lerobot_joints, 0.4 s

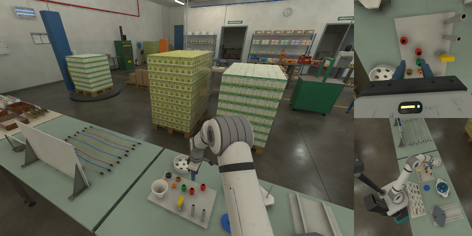R joints -16 43 94 0 43 -57, 617 156 143, -1 -1 -100, -95 30 0, 40. Torso joints 599. Base. Camera 14 164 838, 87 14 -48, 15 -99 0
{"j1.pos": -15.7, "j2.pos": 43.4, "j3.pos": 94.1, "j4.pos": -0.3, "j5.pos": 42.8, "j6.pos": -56.7, "grip.pos": 37, "t1.pos": 599.4, "forward.pos": 0.0, "left.pos": 0.0, "turn_left.pos": 0.0}

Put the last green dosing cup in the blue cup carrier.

{"j1.pos": -21.1, "j2.pos": 50.1, "j3.pos": 91.2, "j4.pos": 0.1, "j5.pos": 38.9, "j6.pos": -51.7, "grip.pos": 37, "t1.pos": 599.5, "forward.pos": -0.1, "left.pos": 0.0, "turn_left.pos": 0.0}
